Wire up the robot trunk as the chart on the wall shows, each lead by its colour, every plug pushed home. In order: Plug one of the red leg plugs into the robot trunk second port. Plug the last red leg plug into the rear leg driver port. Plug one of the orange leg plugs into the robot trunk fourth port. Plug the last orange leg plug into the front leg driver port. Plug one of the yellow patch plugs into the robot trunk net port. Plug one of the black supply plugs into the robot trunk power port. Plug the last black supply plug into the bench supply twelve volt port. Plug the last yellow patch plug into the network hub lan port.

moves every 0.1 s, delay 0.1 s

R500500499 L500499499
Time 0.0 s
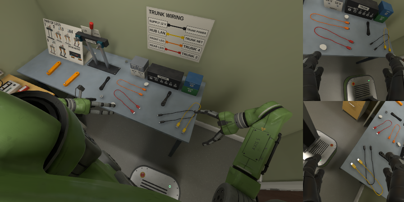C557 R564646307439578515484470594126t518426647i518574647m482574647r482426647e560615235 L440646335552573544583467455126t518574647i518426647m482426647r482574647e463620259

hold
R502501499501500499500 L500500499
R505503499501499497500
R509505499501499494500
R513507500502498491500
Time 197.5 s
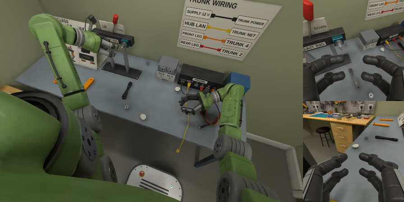C558 R547653338408537489488500599022t518481646i518519646m482519647r482481647e575623274 L458596385553564556573499432032t518524630i518476631m482476631r482523631e449598290

B498445500
B497440501
B497439501
B497444500
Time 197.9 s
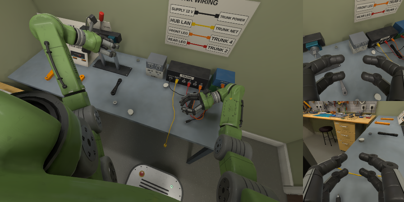C558 R546653338407536489488500599022t518481646i518519646m482519647r482481647e571623276 L457595385552564556573500431032t518524630i518476631m482476631r482523631e445598292

B498452500
B498465500
B499480500
hold
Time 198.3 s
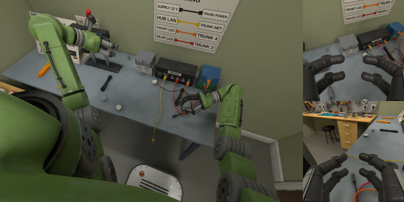C557 R545653339407536489488500599022t518481646i518519646m482519647r482481647e572623275 L456595385552564556573500432032t518524630i518476631m482476631r482523631e446598292

hold
hold
hold
hold
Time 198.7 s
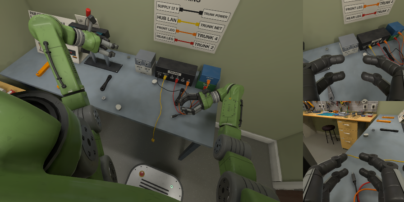C558 R546653338408537489488500599022t518481646i518519646m482519647r482481647e575623274 L457596385553564556573499432032t518524630i518476631m482476631r482523631e449598290

hold
hold
hold
hold
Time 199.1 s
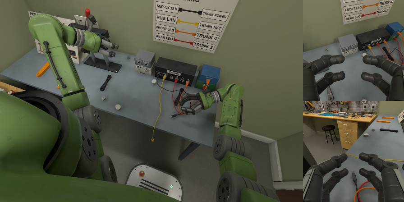C558 R545653338407536489488500599022t518481646i518519646m482519647r482481647e574623274 L457596385553564556573500432032t518524630i518476631m482476631r482523631e448598291

hold
R498505499t500499500i500501500
R496513499
R494520499r500499500
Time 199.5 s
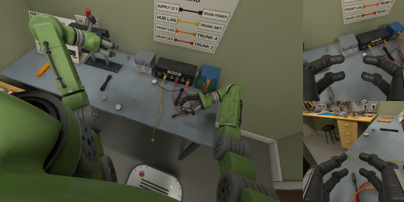C558 R545654338407536489488500599023t518480646i518519646m482519647r482481647e574623274 L457596385553564556573500432032t518524630i518476631m482476631r482523631e449598290

R492525499
R491529498
R490530498
R492526498
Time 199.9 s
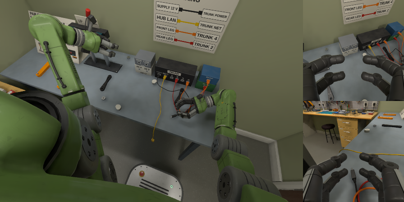C558 R542665338407536488488500599024t518480646i518520646m482519647r482480647e573625275 L457596385553564556573500432032t518524630i518476631m482476631r482523631e448598290

R494522498
R496517498
R497512498
R499506498500499500500
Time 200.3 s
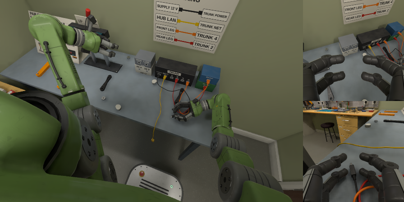C558 R539674338407536488488500599024t518480646i518520646m482519647r482480647e573625277 L457596385553564556573500432032t518524630i518476631m482476631r482523631e448598290

hold
Rm500501500
hold
Rt500502500i500498500m500497500r500503500
Rt500505500i500495500m500495500r500505500
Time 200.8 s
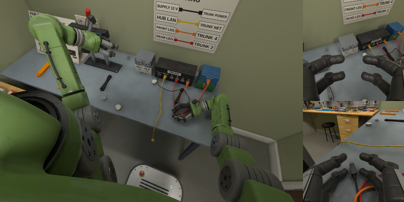C558 R539675338407536488487500599024t518480646i518520646m482520647r482480647e573625278 L457596385553564556573500432032t518524630i518476631m482476631r482523631e448598290

Rr500505500
Rt500505500i500495500m500495500r500505500
Rt500505500i500495500m500495500r500505500
Rt500505500i500495500m500494500r500505500
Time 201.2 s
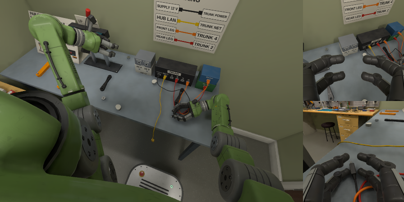C558 R539675338407536488487500599013t518486646i518515646m482515647r482485647e573625278 L457596385553564556573500432032t518524630i518476631m482476631r482523631e448598290

Rt500505500i500495500m500494500r500505500
Rt500505500i500495500m500499499r500501499
Rt500505500i500495500r500500499
Rt500505500i500495500
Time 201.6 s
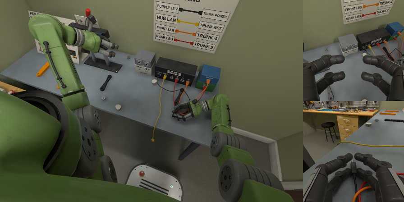C558 R539675338407536488487500599001t518492646i518509647m482514647r482487647e573625278 L457596385553564556573500432032t518524630i518476631m482476631r482523631e448598290

Rt500505500i500495500
Rt500505500i500494500
Rt500506499i500493499
Rt500505497i500492496m500494498r500506498
Rt500515492i500478488m500480492r500520492
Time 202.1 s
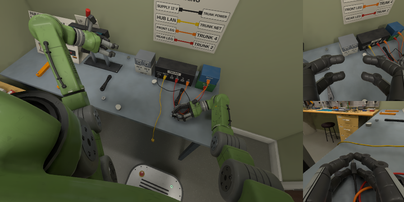C558 R539675338407536488487500599000t518495648i518507649m482514647r482486647e573625278 L457596385553564556573500432032t518524630i518476631m482476631r482523631e448598290

Rt500525484i500464476m500466481r500534481
Rt500531478i500457466m500459472r500541472
Rt500531479i500457466
Rr500540472
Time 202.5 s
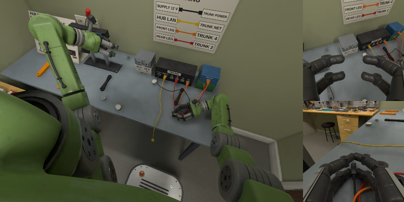C558 R539675338407536488487500599000t518497646i518506647m482511646r482489646e573625278 L457596385553564556573500432032t518524630i518476631m482476631r482523631e448598290

R499498498
R497495498
R494491497
R490487495
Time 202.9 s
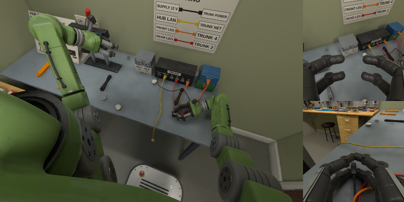C558 R538674338407536488487500599000t518497646i518506647m482511646r482489646e572625277 L457596385553564556573500432032t518524630i518476631m482476631r482523631e448598290

R487485494501502500500
R485484492500506500500
R483484491500510500500
R482483491500514501500
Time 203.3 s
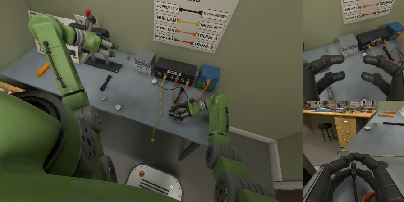C558 R533668336407537493493500600000t518497646i518506647m482511646r482489646e568631269 L457596385553564556573500432032t518524630i518476631m482476631r482523631e448598290

R483482492500517501500
R487481494500519501500
R490480496500519501500
R494482498500519501500
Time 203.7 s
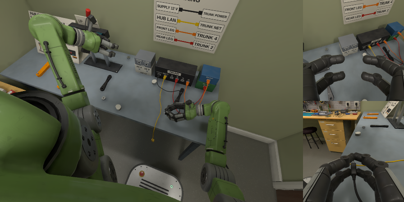C558 R526661334409537516517500599000t518497646i518506647m482511646r482489646e562638252 L457596385553564556573500432032t518524630i518476631m482476631r482523631e449598291

R496484498501518501500
R498488498501515501500
R499491499501511501500
R500496499500506501500
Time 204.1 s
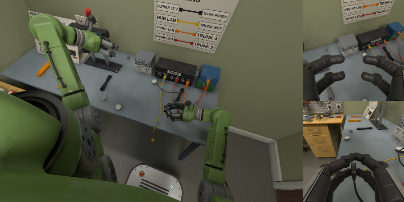C558 R525655335414537536539500592000t518497646i518506647m482511646r482489646e558642239 L457596385553564556573500432032t518524630i518476631m482476631r482523631e449598291

R500499499
hold
hold
hold
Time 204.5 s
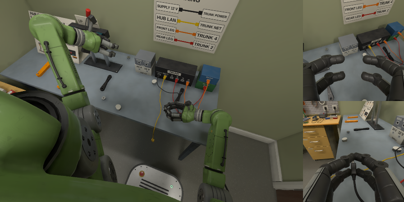C558 R525655335415536539542500591000t518497646i518506647m482511646r482489646e557642236 L457596385553564556573500432032t518524630i518476631m482476631r482523631e449598291

hold
B500502499
B499504499
B499505498
B499506498
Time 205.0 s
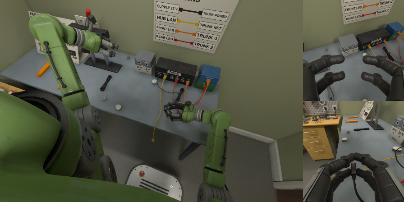C558 R524655335415536539542500591000t518497646i518506647m482511646r482489646e557642236 L457596385553564556573500432032t518524630i518476631m482476631r482523631e448598291

B499507498
B499508498
B499509497
B499510496
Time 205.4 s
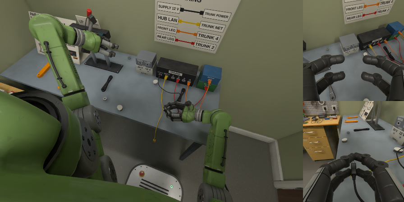C558 R525655335415536539542500591000t518497646i518506647m482511646r482489646e558642236 L457596385553564556573500432032t518524630i518476631m482476631r482523631e449598291

B498510496
B498510497
R500499499 B498511497
B499511496
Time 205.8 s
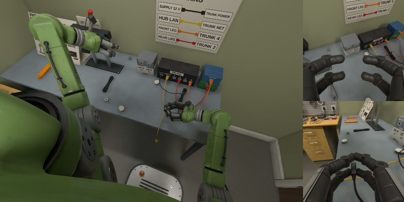C558 R525655335415536539542500591000t518497646i518506647m482511646r482489646e558642236 L457596385553564556573500432032t518524630i518476631m482476631r482523631e449598291

B499511496
B499511497
B498510497
B498509497
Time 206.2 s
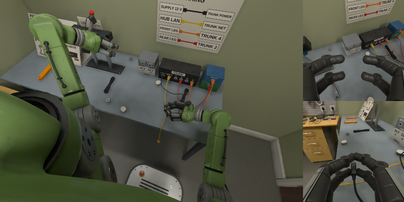C558 R525655335415536539542500591000t518497646i518506647m482511646r482489646e558642236 L457596385553564556573500432032t518524630i518476631m482476631r482523631e449598290

B498509497
B499508497
B499507497
B499506498
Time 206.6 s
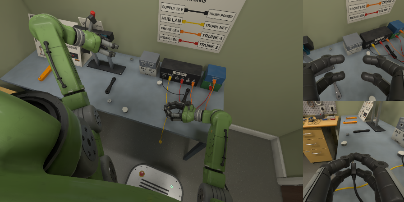C557 R525654335415536539542500591000t518497646i518506647m482511646r482489646e558642237 L457596385553564556573500432032t518524630i518476631m482476631r482523631e449598291

B499505499
hold
hold
B500501500
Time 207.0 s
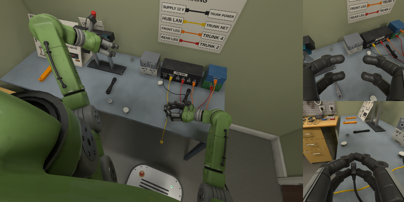C558 R525655335415536539542500591000t518497646i518506647m482511646r482489646e558642236 L457596385553564556573500432032t518524630i518476631m482476631r482523631e449598291

hold
B500503499
B500504498
B499506498
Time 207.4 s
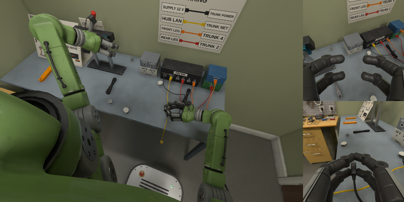C558 R524655335415536539542500591000t518497646i518506647m482511646r482489646e557642236 L457596385553564556573500432032t518524630i518476631m482476631r482523631e448598291

B499506498
B499507498
B499508497
B498509497
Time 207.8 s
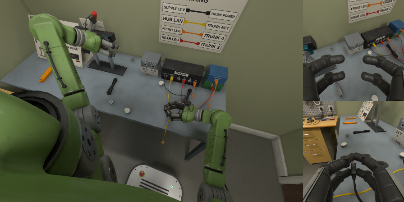C558 R525655335415536539542500591000t518497646i518506647m482511646r482489646e558642236 L457596385553564556573500432032t518524630i518476631m482476631r482523631e449598291

B498510496
B499511496
B499511496
B498511497
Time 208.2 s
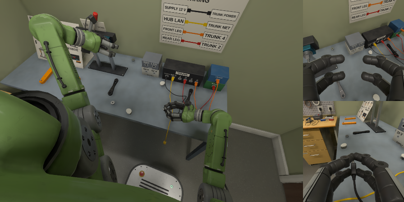C557 R525654335415536539542500591000t518497646i518506647m482511646r482489646e558642236 L457596385553564556573500432032t518524630i518476631m482476631r482523631e449598291

B498511497
B498511497
B499510496
B499510496
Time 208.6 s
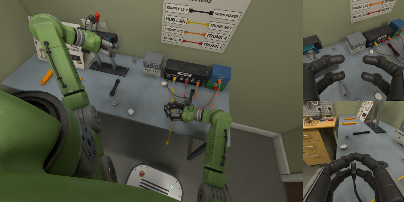C558 R525655335415536539542500591000t518497646i518506647m482511646r482489646e558642236 L457596385553564556573500432032t518524630i518476631m482476631r482523631e449598291

B499509497
B498508498
B499507498
B499507498
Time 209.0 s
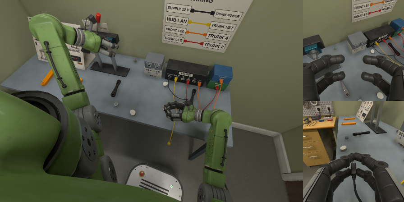C558 R525655335415536539542500591000t518497646i518506647m482511646r482489646e558642236 L457596385553564556573500432032t518524630i518476631m482476631r482523631e449598290

B499506498
hold
B500502499
hold
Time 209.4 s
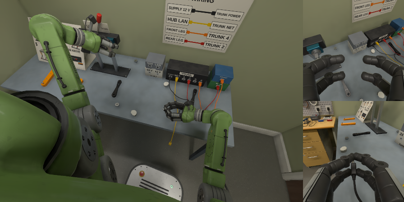C558 R525655335415536539542500591000t518497646i518506647m482511646r482489646e558642236 L457596385553564556573500432032t518524630i518476631m482476631r482523631e449598291

B500501499
B500502500
B499503499
B499504499
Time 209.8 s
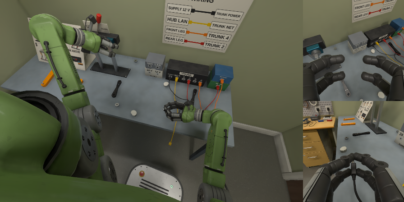C558 R524655335415536539542500591000t518497646i518506647m482511646r482489646e557642236 L457596385553564556573500432032t518524630i518476631m482476631r482523631e448598291

B499506498
B499507498
B499508497
B499509497
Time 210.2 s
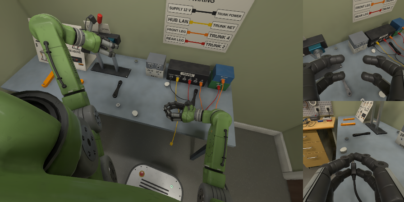C558 R525655335415536539542500591000t518497646i518506647m482511646r482489646e557642236 L457596385553564556573500432032t518524630i518476631m482476631r482523631e449598291

B499510497
B498510497
B498510496
B498511496
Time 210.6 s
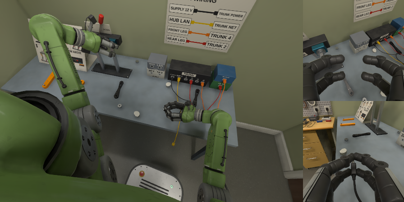C558 R525655335415536539542500591000t518497646i518506647m482511646r482489646e558642236 L457596385553564556573500432032t518524630i518476631m482476631r482523631e449598290

B498511496
B498511497
B499510497
B499510497
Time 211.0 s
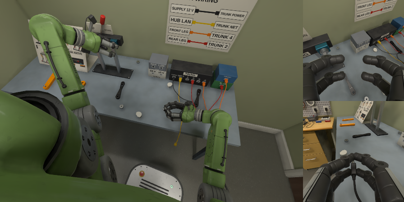C558 R525655335415536539542500591000t518497646i518506647m482511646r482489646e558642236 L457596385553564556573500432032t518524630i518476631m482476631r482523631e449598291

B499510496
B498509497
B499508497
B499507498
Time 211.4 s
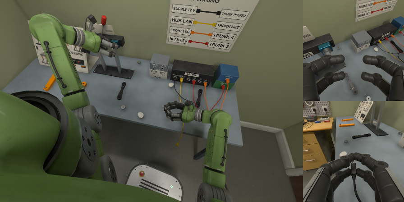C558 R525655335415536539542500591000t518497646i518506647m482511646r482489646e558642236 L457596385553564556573500432032t518524630i518476631m482476631r482523631e449598290

B499506498
B499505499
hold
B500502499
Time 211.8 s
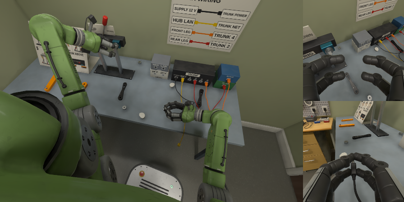C558 R525655335415536539542500591000t518497646i518506647m482511646r482489646e557642236 L457596385553564556573500432032t518524630i518476631m482476631r482523631e449598291

hold
hold
B500502500
B499504499
